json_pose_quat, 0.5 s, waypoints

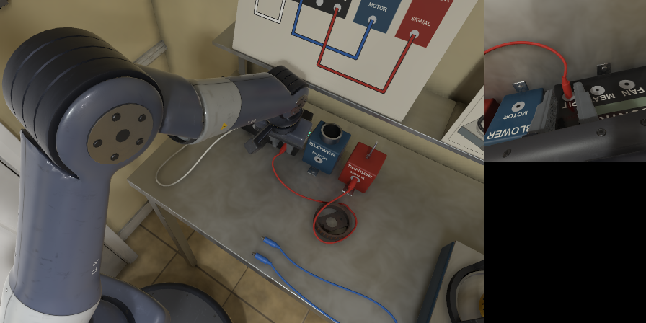R 560 -230 74, 23 -5 -97, 20 98 0, 26. Base. Camera 126 -275 671, 51 17 -84, 31 -95 -1
{"arm": {"position": [0.560, -0.230, 0.074], "rotation": [0.119, 0.102, 0.988, -0.011], "gripper": 0.026}, "base": [0.000, 0.000, 0.000]}

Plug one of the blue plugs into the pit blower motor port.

{"arm": {"position": [0.456, -0.245, 0.108], "rotation": [0.113, -0.253, 0.960, 0.031]}}
